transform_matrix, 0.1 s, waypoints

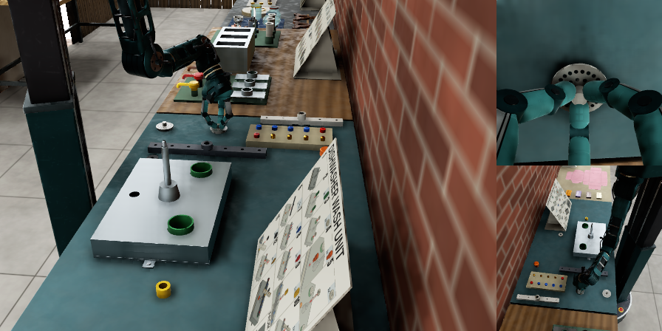R 340 163 827, 0 0 -100, -55 84 0, 8, tips 0 -13 152, 11 6 152, -10 6 152. Base. Camera 26 -1292 1504, 24 84 -49, 96 -27 0
matrix: -0.837 -0.547 0.001 0.340 -0.547 0.837 -0.001 0.163 0.000 -0.001 -1.000 0.827; gripper: 0.008; thumb: 0.000 -0.013 0.152; index: 0.011 0.006 0.152; middle: -0.010 0.006 0.152
base: 0.000 0.000 0.000

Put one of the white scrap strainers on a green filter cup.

matrix: -0.837 -0.547 -0.002 0.340 -0.547 0.837 0.003 0.163 0.000 0.004 -1.000 0.831; gripper: 0.009; thumb: 0.000 0.009 0.140; index: -0.014 -0.008 0.133; middle: 0.016 -0.009 0.133
